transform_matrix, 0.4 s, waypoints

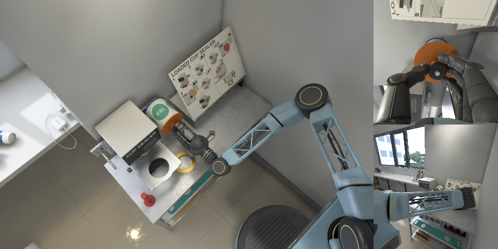R 831 123 195, 100 6 0, 0 -9 -100, 35, tips 0 -25 175, 30 14 175, 0 33 180, -30 20 176. Base. Camera 357 380 1281, 38 -24 -89, -65 -76 -7
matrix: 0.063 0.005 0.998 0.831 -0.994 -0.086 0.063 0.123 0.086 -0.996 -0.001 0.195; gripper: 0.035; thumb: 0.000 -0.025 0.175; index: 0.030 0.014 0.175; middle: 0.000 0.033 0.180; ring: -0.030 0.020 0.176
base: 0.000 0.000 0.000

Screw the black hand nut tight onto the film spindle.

matrix: 0.063 0.002 0.998 0.832 -0.995 0.074 0.062 0.124 -0.074 -0.997 0.007 0.194; gripper: 0.019; thumb: 0.000 -0.010 0.170; index: 0.030 0.016 0.176; middle: 0.000 0.016 0.176; ring: -0.030 0.012 0.174
base: 0.000 0.000 0.001
